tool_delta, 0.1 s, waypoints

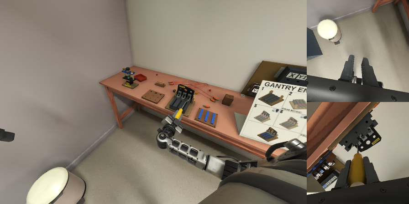R 156 466 438, 52 0 85, -74 -50 45, 25. L -370 225 130, -15 93 35, 91 0 40, 18. Base. Camera 537, 0 64 76, 100 0 0

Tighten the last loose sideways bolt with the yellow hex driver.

R499498500500500390490 L500500500500501500500
